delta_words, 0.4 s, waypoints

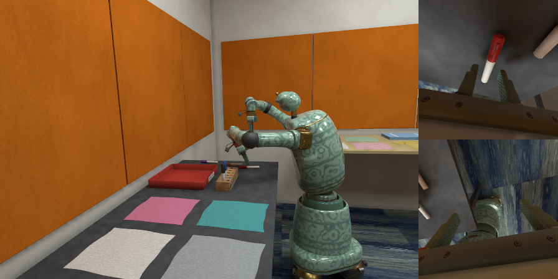R 291 301 1978, 0 100 0, 23 0 97, 110. L 224 451 1699, 39 92 -4, 11 0 99, 36. Base. Camera 493, -1 17 99, 100 5 0

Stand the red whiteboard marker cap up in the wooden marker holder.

R right 0 L right 3 down 14 away 1 tipaway 0 open 1
